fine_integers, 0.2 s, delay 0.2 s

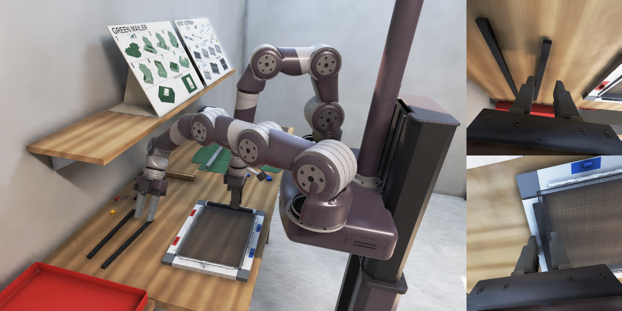R 309 -123 45, -1 0 -100, -1 100 0, 24. L 571 53 55, 4 50 -86, -99 11 1, 35. Base. Camera 114 780 681, 21 -87 -44, -97 -25 4
30860,-12252,4467,108,-31361,-73,2378,57112,5322,5464,-18030,20257,5033,3500,0,0,0

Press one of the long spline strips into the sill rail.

30843,-12276,5568,108,-31345,-58,2378,57081,5319,5464,-18027,20252,5031,3500,-20,-11,1
